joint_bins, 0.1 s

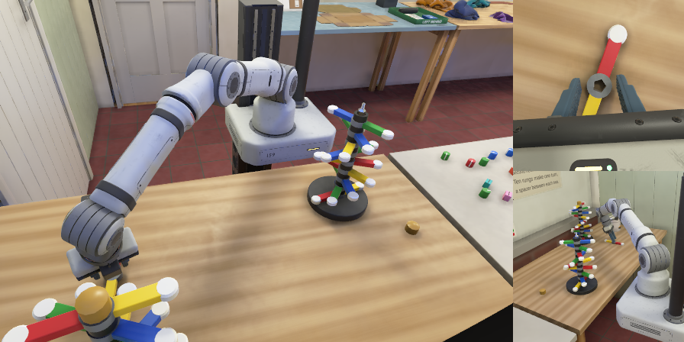R joints 43 64 49 -19 80 -55, 515 -523 919, -36 -11 -93, -29 96 0, 47. Torso joints 520. Base. Camera 983 -379 1522, -73 26 -63, 30 95 5

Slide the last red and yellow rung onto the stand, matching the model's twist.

128 130 127 128 128 128 76 128 128 128 128
